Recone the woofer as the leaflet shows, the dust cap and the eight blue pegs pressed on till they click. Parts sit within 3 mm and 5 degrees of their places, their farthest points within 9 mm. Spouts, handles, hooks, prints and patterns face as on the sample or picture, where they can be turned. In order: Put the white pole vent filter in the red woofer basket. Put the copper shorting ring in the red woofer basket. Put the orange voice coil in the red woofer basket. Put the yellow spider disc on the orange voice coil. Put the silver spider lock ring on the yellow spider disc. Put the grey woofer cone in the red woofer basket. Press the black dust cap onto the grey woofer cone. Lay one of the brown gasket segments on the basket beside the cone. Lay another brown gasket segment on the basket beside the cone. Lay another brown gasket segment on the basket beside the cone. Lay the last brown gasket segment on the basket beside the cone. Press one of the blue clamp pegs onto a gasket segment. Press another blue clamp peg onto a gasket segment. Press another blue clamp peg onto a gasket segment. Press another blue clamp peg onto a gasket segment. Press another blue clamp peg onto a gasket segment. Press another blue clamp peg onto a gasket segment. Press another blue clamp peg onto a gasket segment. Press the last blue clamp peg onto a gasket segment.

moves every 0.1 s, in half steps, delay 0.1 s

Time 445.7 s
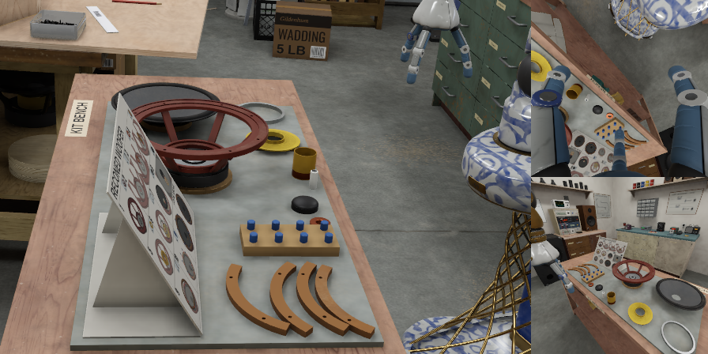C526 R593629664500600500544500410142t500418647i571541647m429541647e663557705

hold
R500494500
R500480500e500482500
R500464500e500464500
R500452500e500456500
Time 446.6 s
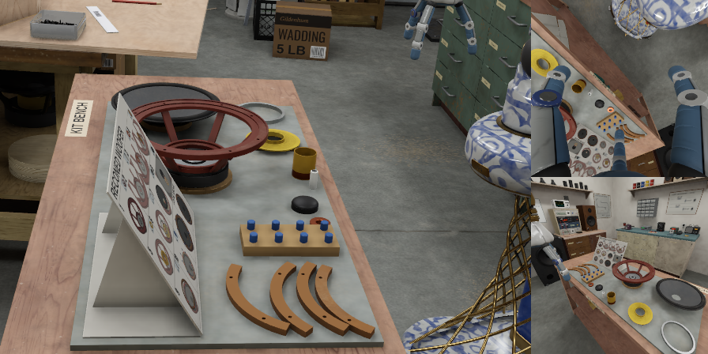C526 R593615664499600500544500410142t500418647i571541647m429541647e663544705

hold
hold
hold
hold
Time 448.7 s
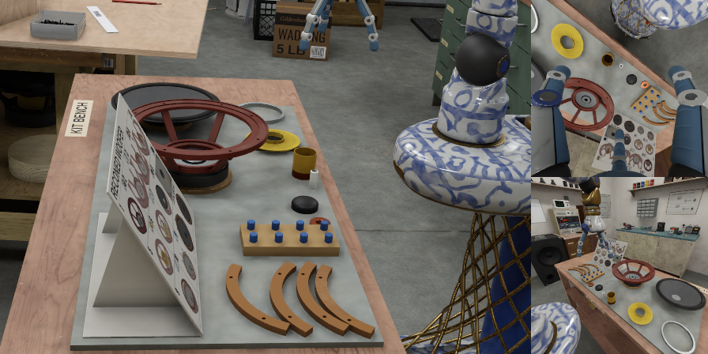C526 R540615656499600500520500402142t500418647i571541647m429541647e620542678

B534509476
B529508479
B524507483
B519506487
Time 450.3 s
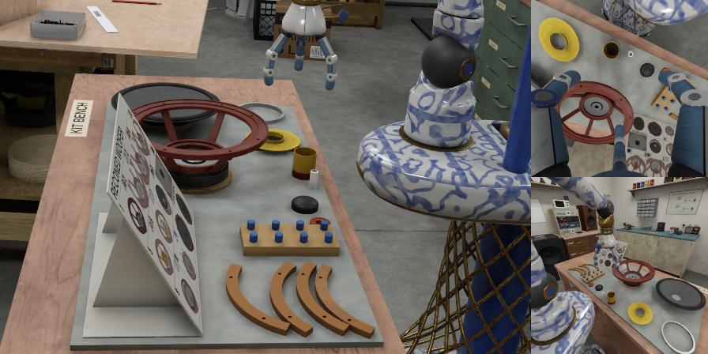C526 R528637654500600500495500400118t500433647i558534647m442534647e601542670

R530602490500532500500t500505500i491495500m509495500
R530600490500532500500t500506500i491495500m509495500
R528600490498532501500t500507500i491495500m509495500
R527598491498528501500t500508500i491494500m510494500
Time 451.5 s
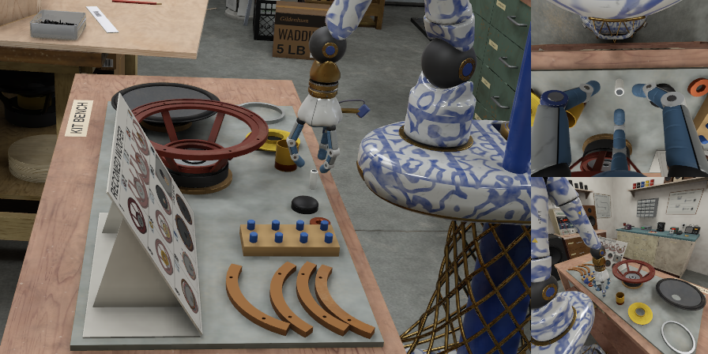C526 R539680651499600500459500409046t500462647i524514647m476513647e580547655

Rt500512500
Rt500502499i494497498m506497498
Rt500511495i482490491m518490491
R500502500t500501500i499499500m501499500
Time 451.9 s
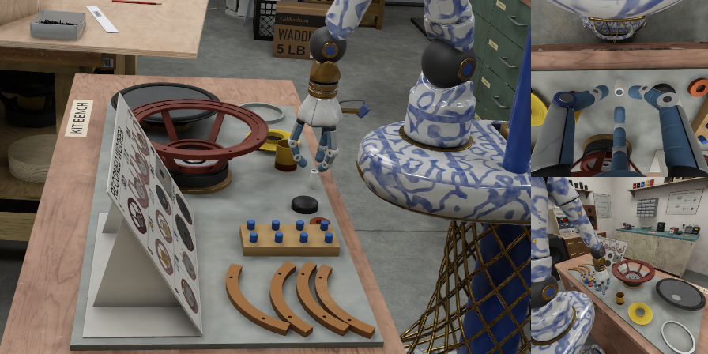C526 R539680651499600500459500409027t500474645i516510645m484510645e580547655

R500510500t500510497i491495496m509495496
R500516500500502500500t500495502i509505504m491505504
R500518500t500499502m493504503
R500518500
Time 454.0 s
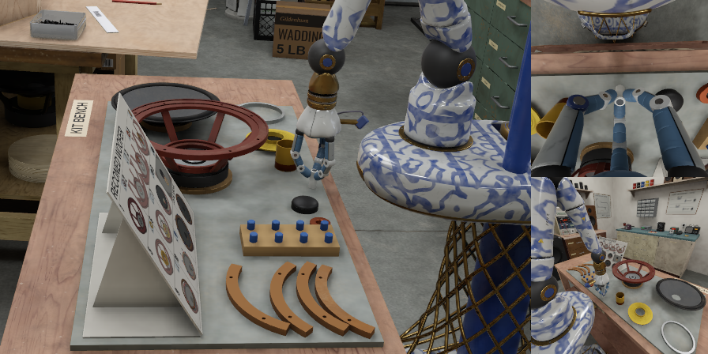C526 R539685651499600500458500409010t500487646i512507646m489506646e574549653

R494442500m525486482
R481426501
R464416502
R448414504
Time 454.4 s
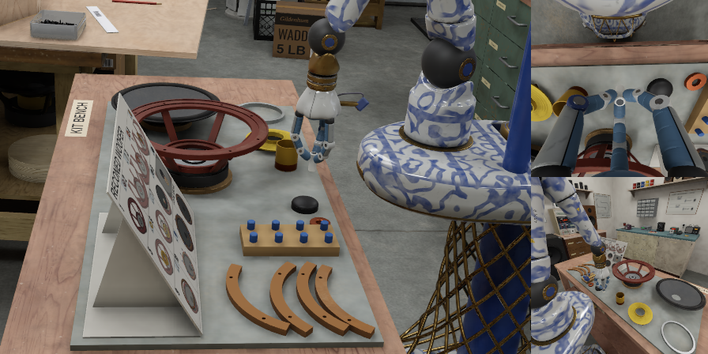C526 R537674651499600500458499409010t500488646i512507646m489506646e585545658

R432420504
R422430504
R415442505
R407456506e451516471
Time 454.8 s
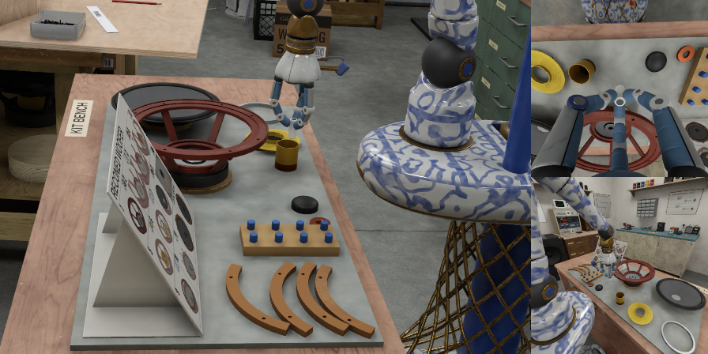C526 R524656652499600500458500409010t500488646i512507646m489506646e588544661

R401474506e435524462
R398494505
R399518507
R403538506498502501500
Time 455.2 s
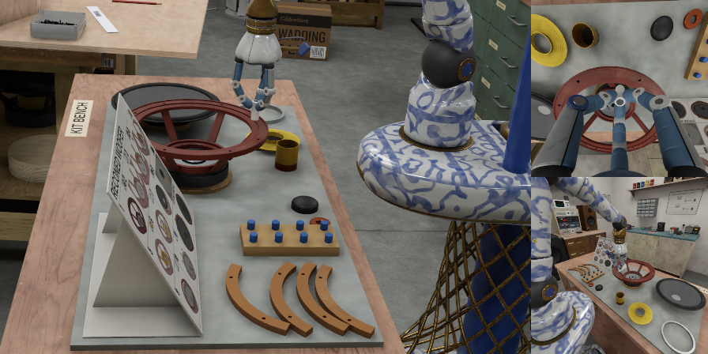C526 R503650653500600500458500409010t500488646i512507646m489506646e575549654

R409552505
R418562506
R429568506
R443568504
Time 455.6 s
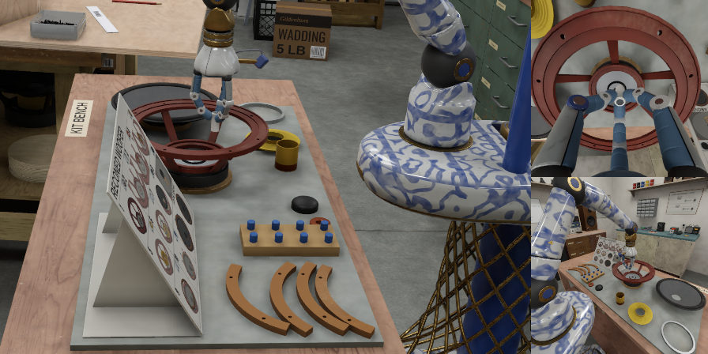C526 R484660654501600500457500410010t500488646i512507646m489506646e555560649

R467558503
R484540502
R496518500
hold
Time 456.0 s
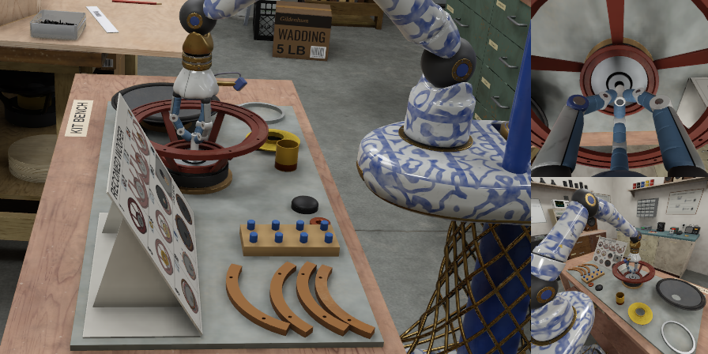C526 R475672655500600500457500410010t500488646i512507646m489506646e546569649

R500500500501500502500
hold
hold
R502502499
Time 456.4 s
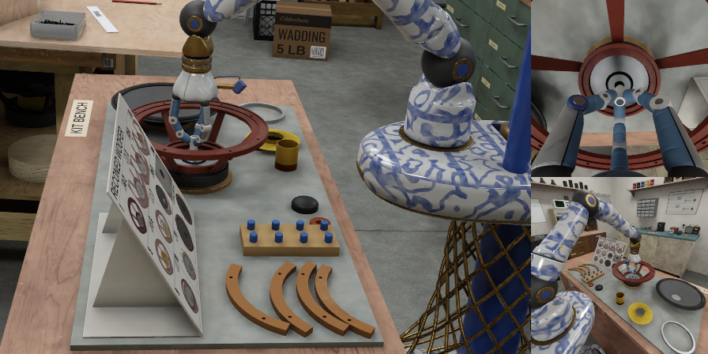C526 R475672655499600500457500410010t500488646i512507646m489506646e546569649

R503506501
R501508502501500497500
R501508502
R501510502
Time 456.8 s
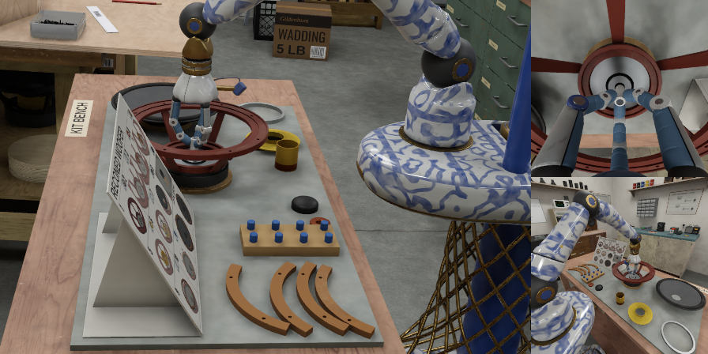C526 R475674655500600501457501410010t500488646i512507646m489506646e545570648

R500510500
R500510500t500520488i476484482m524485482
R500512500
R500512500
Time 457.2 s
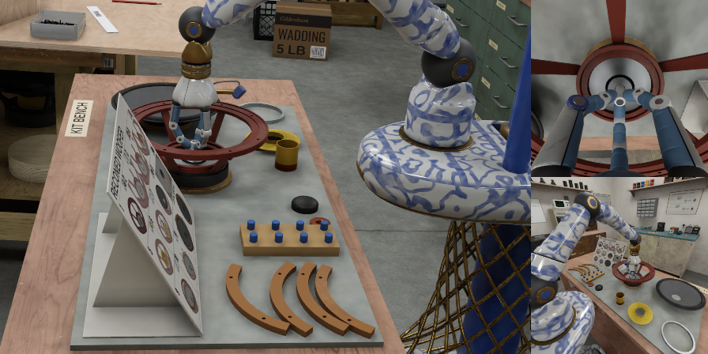C526 R475676655500600501457501410010t500488646i512507646m489506646e544571648

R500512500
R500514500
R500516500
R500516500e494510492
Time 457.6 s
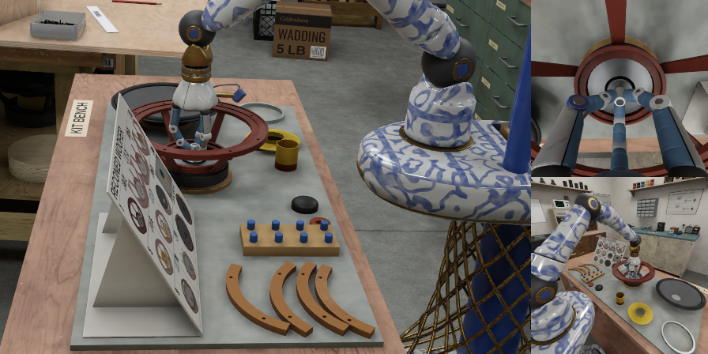C526 R475677655500600501457501410010t500488646i512507646m489506646e543572648

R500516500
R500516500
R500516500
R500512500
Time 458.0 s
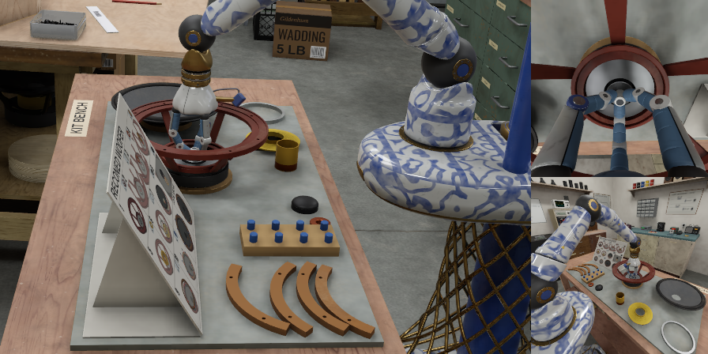C526 R475680655500600501457501410010t500488646i512507646m489506646e543573647

R500504500
R500502500
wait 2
R500500500t500513493i484490490m515491491
Rt500502499i497498499m503498499
R500498500t500499500i501500500m499500500
R500496500t500499500i501501500m499501500
R500492500t500499499i501501499m499501499
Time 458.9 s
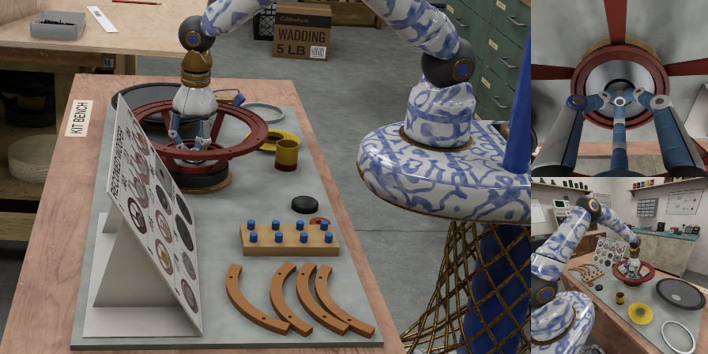C526 R475680655500600501457501410013t500486646i513508647m488507647e543573647

R502482499t500498499i502501499m498501499
R507460495t500492500i506503500m494504500
R516442487t500486500i511506500m489506500
R537434474500496500500t500484501i513507501m486508501
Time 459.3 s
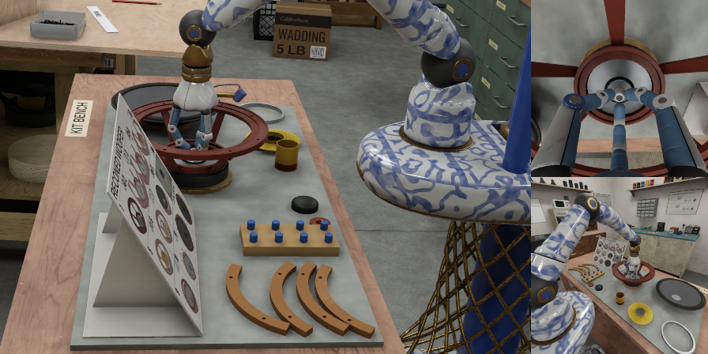C526 R476675654500600501457501410019t500483646i515509646m486508646e545571647

R557434461500492500500
R569442452500488500500
R575452447499486498500
R578464444499484498500
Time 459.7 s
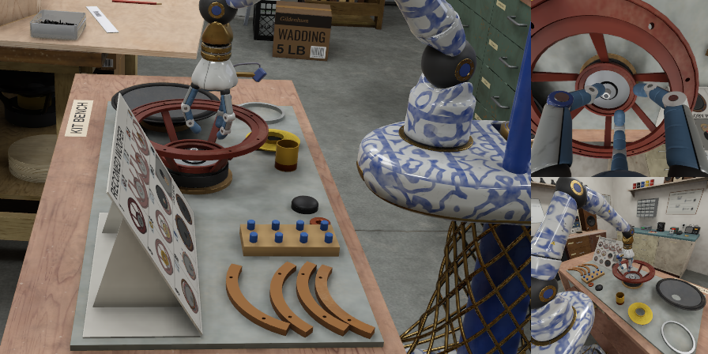C526 R489661645499600500463500407049t500467647i528516647m472516647e562557647

R584474441499484498500
R586490441499484498500
R584506441500484500500
R582522442502484499500
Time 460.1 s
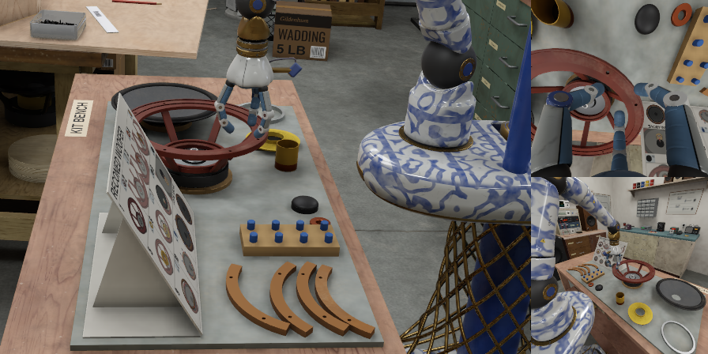C526 R504656634499600500473499404050t500467647i528516647m472516647e572551648

R581534445499484498500
R577544446499484498500
R573554450499484498500e513502473
R569560452499484498500
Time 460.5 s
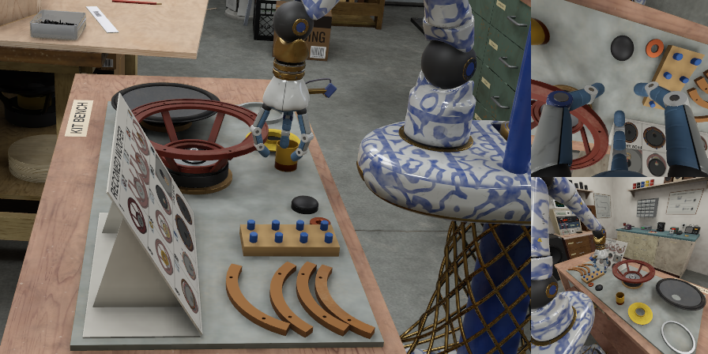C526 R522663622499600500484500401050t500467647i528516647m472516647e580549647

R566564455500486500500
R559568460500490500500
R551568466497494499500
R531558476497496499500
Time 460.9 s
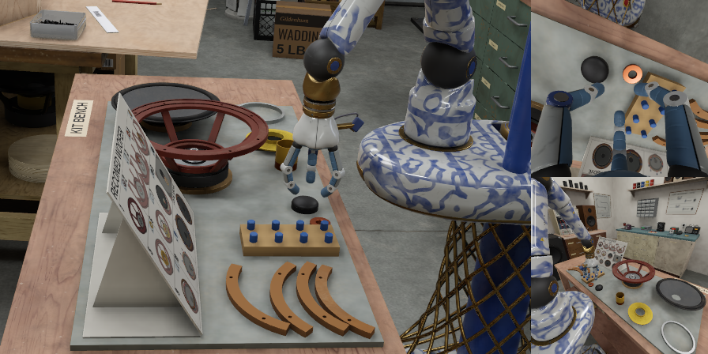C526 R536677612499600500495500400050t500467647i528516647m472516647e580551638

R515542489
R507522497
hold
R500500500500500500500
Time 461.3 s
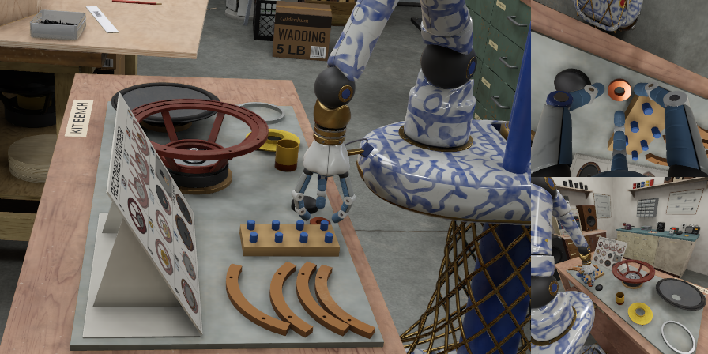C526 R541687609500600499496499400050t500467647i528516647m472516647e576555633

hold
R500500500
R500510500
R500520500500502500500
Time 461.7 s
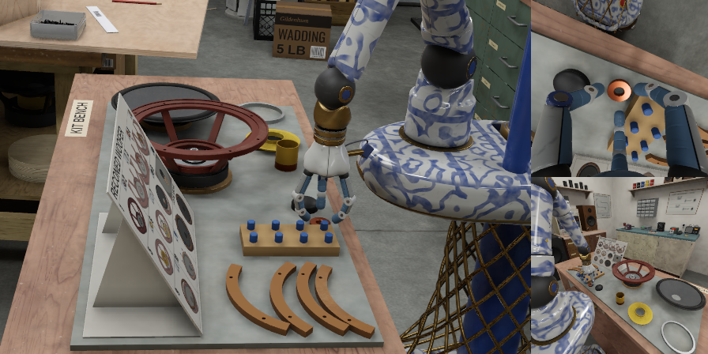C526 R541687609500600499496499400050t500467647i528516647m472516647e576556632

R500524500
R500522500
R501514502
hold
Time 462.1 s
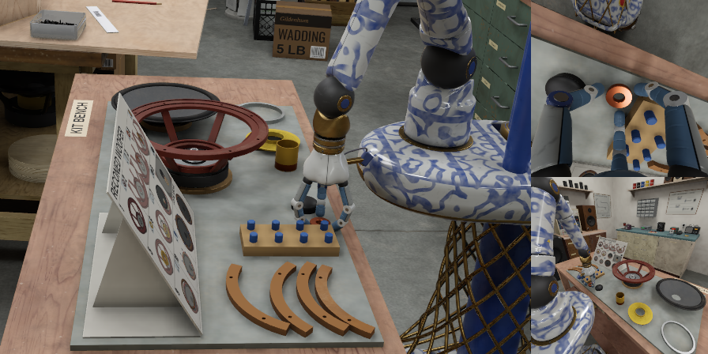C526 R541692609500600500496500400049t500467647i528516647m472516647e573558630

hold
Rt500505500i496498500m504497500
hold
Rt500505500
Rt500506500i496497500m504498500
